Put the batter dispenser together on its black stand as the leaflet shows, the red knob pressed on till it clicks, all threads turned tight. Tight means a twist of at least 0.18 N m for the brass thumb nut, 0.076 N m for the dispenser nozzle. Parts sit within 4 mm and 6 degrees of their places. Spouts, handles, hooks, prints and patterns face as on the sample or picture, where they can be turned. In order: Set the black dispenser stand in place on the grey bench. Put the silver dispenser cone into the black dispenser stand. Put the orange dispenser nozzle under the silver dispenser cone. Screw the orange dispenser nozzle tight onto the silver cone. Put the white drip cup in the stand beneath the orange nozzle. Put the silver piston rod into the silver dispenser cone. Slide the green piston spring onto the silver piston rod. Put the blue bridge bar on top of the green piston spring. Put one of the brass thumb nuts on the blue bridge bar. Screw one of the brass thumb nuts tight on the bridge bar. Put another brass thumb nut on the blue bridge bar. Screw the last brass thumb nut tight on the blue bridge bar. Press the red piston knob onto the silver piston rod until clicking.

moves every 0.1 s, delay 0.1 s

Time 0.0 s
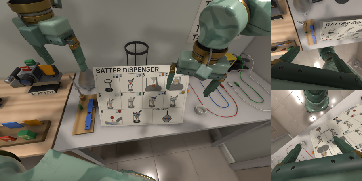C550 R545572308500600500403500525110e607510271 L449553318500600500597500475110e385508286 E515550

hold
R500497499 L500497499
R500492499e499492498 L500492499e500495500
R500484499e498484497 L500484499e500488500
R499477499e497478496 L500478498e500482499
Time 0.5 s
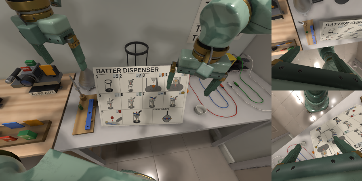C550 R545571309500600500403500525110e607509271 L449552318501600500597500475110e385508286 E515550

R499475499e497476495 L500475498e501480499
R500478499e498478496 L500478499e501481499
R501480500e498480497 L500480500e500481499
R500479500e498479497 L500479501e500480498
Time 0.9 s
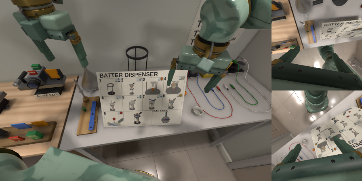C550 R546570311500600500403500525110e606508271 L450551321500600500597500475110e386509288 E515550

R500480499e498480497 L500480500e500481499
R500480499e498480497 L500480499e500481499
R500481500e498480497 L500480500e500481499
R500481500e498480498 L500481500e500482499
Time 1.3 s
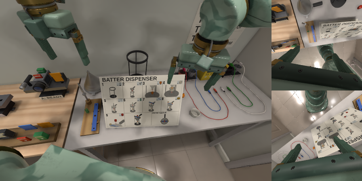C550 R546570313500600500403500525110e606508272 L450551323500600500597500475110e387509290 E515550

R500480500e499480498 L500481500e500482499
R500481500e499481498 L500482500e500482500
R500483500e499481498 L501482500e500482500
R500488500e499484499 L501487500e499485501
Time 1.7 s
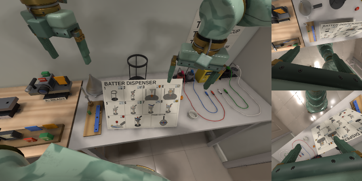C550 R546571315500600500403500525110e606508273 L451552325500600500597500475110e388510291 E515550

R500494500e500491500 L500494500
hold
hold
hold
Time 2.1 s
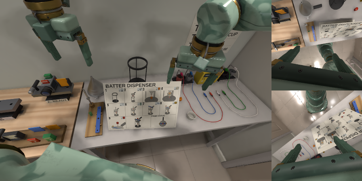C550 R547573315500600500403500525110e606509274 L451554325500600500597500475110e388511292 E515550

hold
hold
B501499500
B504497499
B509494498
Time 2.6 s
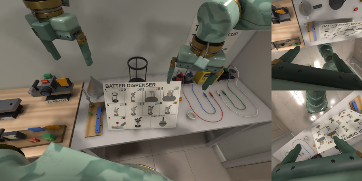C550 R547572315500600500403500525110e606509274 L451554325500600501597500475110e388511292 E515550

R502500500 B512491498
B515488497
B519486496
B522484496
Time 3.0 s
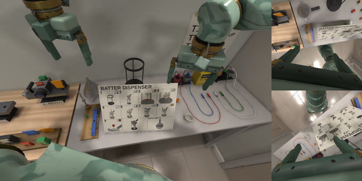C550 R547572315500600500403500525110e606509274 L451554325500600501597500475110e388511292 E515550

B523483496
B525481495
B527480495
L501499499 B529479495
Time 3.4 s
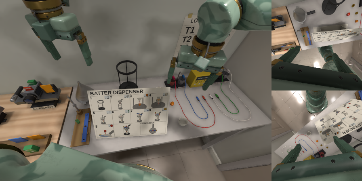C550 R547572315500600500403500525110e606509274 L451554325500600501597500475110e388511292 E515550

B529479495
B529479495
B528479495
B527479495
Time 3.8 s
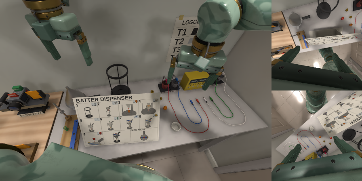C550 R547572315500600500403500525110e606509273 L451554325500600500597500475110e388511292 E515550

B525481495
B524483495
B522484496
B519486496
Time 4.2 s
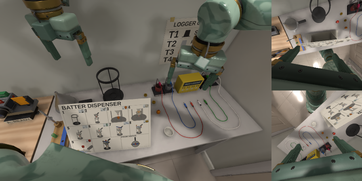C550 R547572315500600500403500525110e605509273 L451554325500600500597500475110e388511292 E515550

B516488497
B512491498
B508494498
B505496499
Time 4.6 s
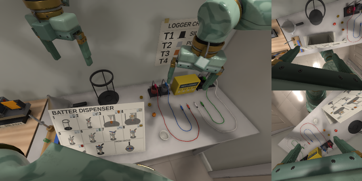C550 R547572315500600500403500525110e605509273 L451554325500600500597500475110e388511292 E515550

hold
hold
hold
E495499
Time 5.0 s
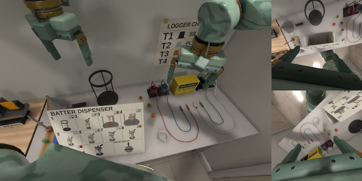C550 R547572315500600500403500525110e606509274 L451554325500600501597500475110e388511292 E515550

E476496
E453491
E439488
E447490
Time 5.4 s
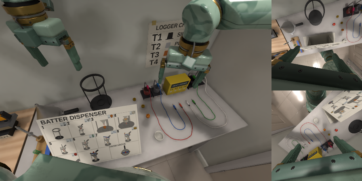C548 R533573321500600500400500510110e598510288 L437554315500600501600500490110e380511273 E506548

hold
hold
hold
hold
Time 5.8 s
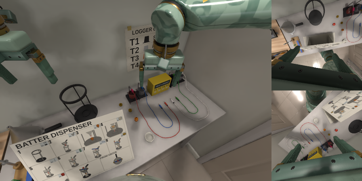C547 R522573323500600500400500498110e590510298 L427555307500600501600500502110e375512259 E500547

hold
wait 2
L501506505500512500487
L501513511500524500475
L501516513500528500500
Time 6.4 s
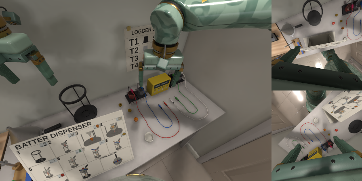C547 R522573323500600500400500498110e590510299 L427557309500600500599500484085e376514261 E500547

L501515513500529500487
L501515513500529500500
L501515512501528499488
L501515513501529499500
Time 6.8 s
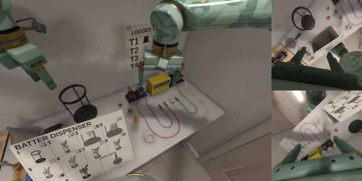C547 R522573323500600500400500498110e590510298 L428564315500600500583500444060e376519266 E500547

L501515513501529500488
L501515513500528500500
L501515513500528500500
L501515512501529500500
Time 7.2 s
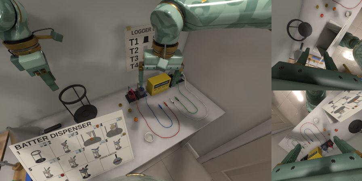C547 R522573323500600500400500498110e590510298 L428571321500600500552500414048e378524271 E500547

L501515512501528500500
L501515512501528500500
L501515513501528500500
L501515513500529500500
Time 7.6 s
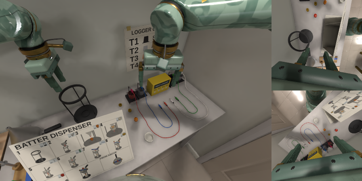C547 R522573323500600500400500498110e590510298 L428578327500600500511500401048e379530275 E500547

L501515512500529499500
L501515512501528499500
L501515512501528500500
L501515513501529500500
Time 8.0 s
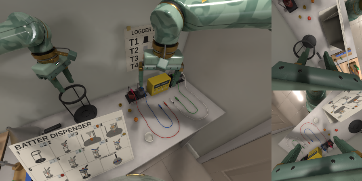C547 R522573323500600500400500498110e590510298 L428585333500600500468500405048e382536278 E500547

L502515513501528500500
L501515512501528500500
L501515512501528500500
L501515513501529500500
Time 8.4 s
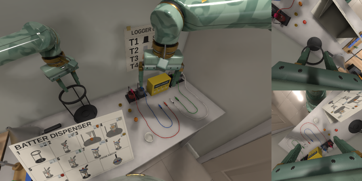C547 R522573323500600500400500498110e590510298 L429591338500600500431500427048e385542282 E500547

L501515513500529500500e507511506
L501515512500528499500e507510506
L501515512501528499500
L501516512501528500500
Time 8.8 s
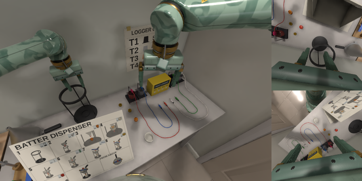C547 R522573323500600500400500498110e590510298 L429598344500600500407500463048e388547285 E500547

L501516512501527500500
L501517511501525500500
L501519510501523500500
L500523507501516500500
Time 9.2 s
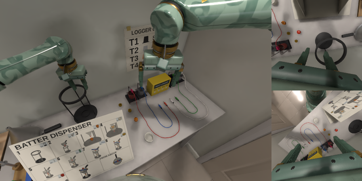C547 R522573323500600500400500498110e590510298 L429606349500600500400500500048e392553288 E500547

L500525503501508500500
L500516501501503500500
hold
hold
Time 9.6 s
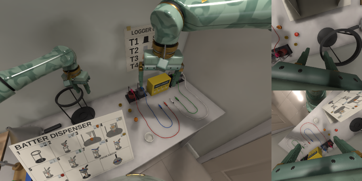C547 R522573323500600500400500498110e590510298 L429613351500600500400500508048e394557288 E500547

hold
hold
L490488485
L481477471
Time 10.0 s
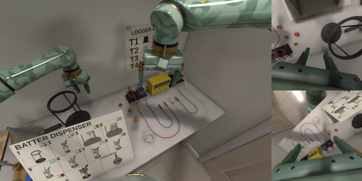C547 R522573323500600500400500498110e590510298 L428611348500600500400500508048e391556285 E500547

L479477468
L483487474
L490503485
L496516495
